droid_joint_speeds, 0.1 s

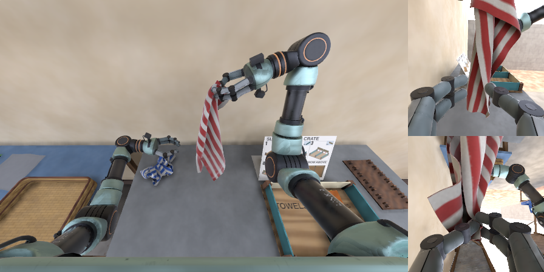R joints 52 3 102 87 -112 -123, 490 -37 648, -8 92 -39, -99 -12 -8, 0, tips 0 -3 142, 12 7 144, -12 7 145. L joints 21 16 70 103 -96 2, 523 133 336, -1 -100 -5, -100 1 0, 25, tips 0 22 146, 12 -20 147, -12 -21 147. Torso joints 872. Base. Head 0 48. Camera 131 0 852, 67 0 -74, 0 -100 0

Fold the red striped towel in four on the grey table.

[0.00, 0.01, 0.00, 0.01, 0.00, 0.00, 1.00, 0.000, 0.000, 0.000, 0.000, 0.000, 0.000, 0.000, 0.000, 0.000, -0.36, -0.09, 0.26, -0.46, 0.22, -0.11, 0.79, 0.000, 0.000, 0.000, 0.000, 0.000, 0.000, 0.000, 0.000, 0.000, 0.000, 0.000, 0.000, 0.00, 0.00, 0.00]
